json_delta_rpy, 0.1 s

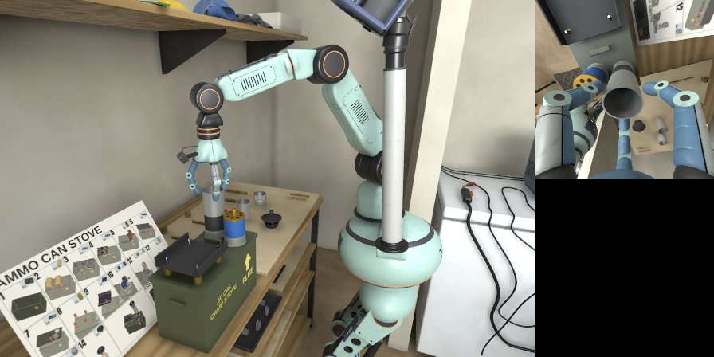R 399 364 315, 0 0 -100, 70 -72 0, 64, tips 0 -41 147, 32 19 146, -36 20 147. Base. Camera -66 1107 659, 35 -87 -34, -93 -37 0

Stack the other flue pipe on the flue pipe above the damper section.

{"arm": {"grip": 0.49, "middle": {"middle_x": 1.4, "middle_y": -0.3, "middle_z": -0.1}}}
